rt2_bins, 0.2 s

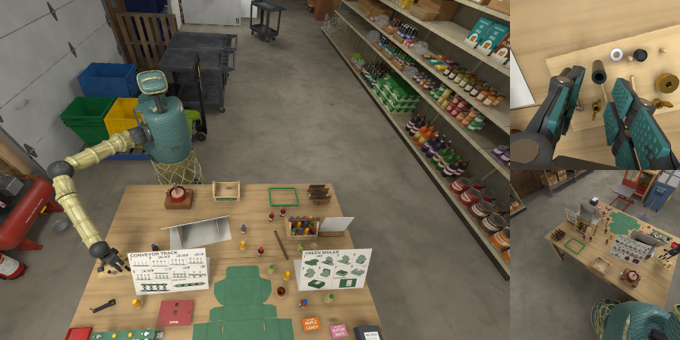R 775 -613 99, -1 0 -100, -84 -54 1, 34. Base. Camera 1564 -231 1518, -53 40 -75, 55 84 6

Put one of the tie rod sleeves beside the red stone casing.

0 128 128 109 128 128 128 178 128 128 128
